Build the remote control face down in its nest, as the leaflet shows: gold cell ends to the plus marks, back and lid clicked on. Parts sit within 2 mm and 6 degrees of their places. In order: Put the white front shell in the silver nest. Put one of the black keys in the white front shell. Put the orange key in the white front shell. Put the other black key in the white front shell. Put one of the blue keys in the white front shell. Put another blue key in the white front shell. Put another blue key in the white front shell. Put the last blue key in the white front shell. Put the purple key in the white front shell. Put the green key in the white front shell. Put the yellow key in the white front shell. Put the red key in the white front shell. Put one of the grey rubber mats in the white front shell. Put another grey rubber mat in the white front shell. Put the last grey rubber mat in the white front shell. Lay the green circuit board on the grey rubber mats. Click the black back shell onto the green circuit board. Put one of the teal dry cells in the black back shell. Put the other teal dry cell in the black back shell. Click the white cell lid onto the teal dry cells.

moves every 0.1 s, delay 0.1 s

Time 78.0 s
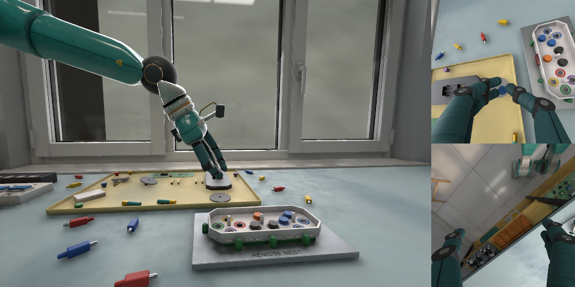C506 R593482244500600500417500556126t500425646i512574647m488574647e626440179 L506520344549585519494524403008t500513645i512489646m488487646e408450326 E534506

L546501464499506499500
L545504465499507500500
L543508467499508500500
L538510472500507499500
L530512477500505499500
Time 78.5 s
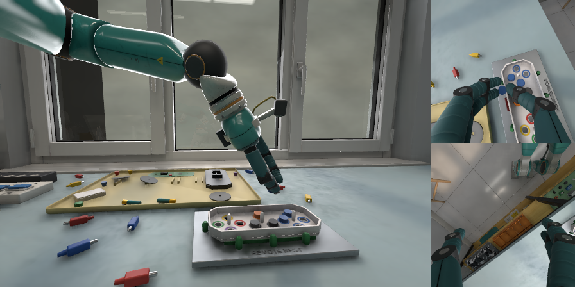C506 R593481244500600500417500556126t500425646i512574647m488574647e626440179 L530522326551585511482523404008t500513645i512489646m488487646e433453339 E534506

L519514486
L509515494499502500500
L503510498
hold
hold
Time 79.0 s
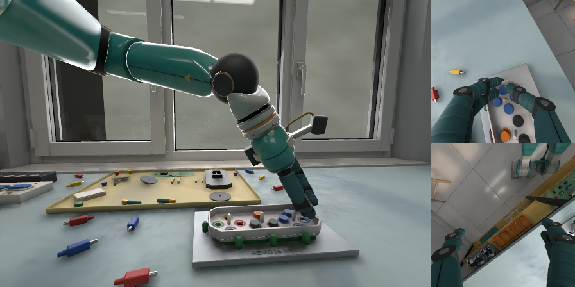C506 R593481244500600500417500556126t500425646i512574647m488574647e626440179 L538528321552585508478523405008t500513645i512489646m488487646e440457342 E534506

hold
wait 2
L499500501
L499500501501499500500
hold
L500500500500500500500
